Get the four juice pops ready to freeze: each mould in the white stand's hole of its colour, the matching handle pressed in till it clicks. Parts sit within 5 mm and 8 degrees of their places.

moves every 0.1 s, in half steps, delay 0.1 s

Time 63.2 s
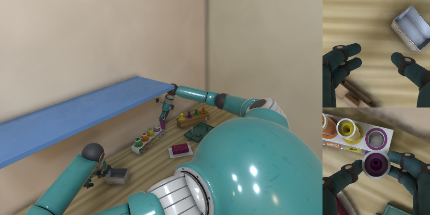C527 R484650506461591516537500593030t500475645i512523647m488521646e574616470 L414651387469589535578503562043t500530645i512470647m488471647e419602293

R469502513501500497500
R450510520503498497500
R445520524505500496500
R456530518505500496500
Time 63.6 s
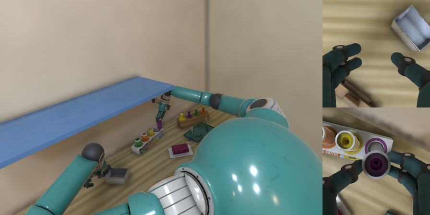C527 R476652510462591516536498593029t500475645i512523647m488521646e567614469 L414651387469589535578503562043t500530645i512470647m488471647e419602293

R474538511
R489540506e489508493
R498536501
R502528499
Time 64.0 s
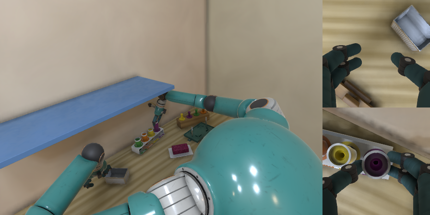C527 R471660512464591518536496593029t500475645i512523647m488521646e558615466 L414651387469589535578503562043t500530645i512470647m488471647e419602293

R501524497
R500518500
R500514500
R500508500
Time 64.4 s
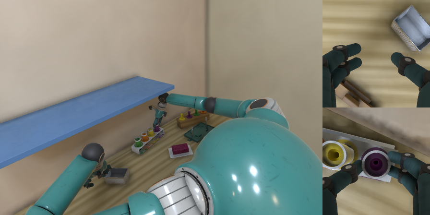C527 R471665512464591518537496593029t500475645i512523647m488521646e558617465 L414651387469589535578503562043t500530645i512470647m488471647e418602293

hold
hold
Rt500510497i500491497m500492498
R500500500t500503499i500497499m500497499
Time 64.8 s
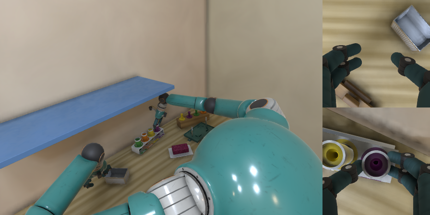C527 R471665512464591518537496593029t500475645i512523647m488521646e558617465 L414651387469589535578503562043t500530645i512470647m488471647e419602293

R500498500t500499500i500501500m500501500
Rt500498500i500502500m500502500
R500498500t500497500i500503500m500503500
R500494500t500496500i500504500m500504500
R500480500t500495500i500505500m500506500
R501466502t500498500i500503500
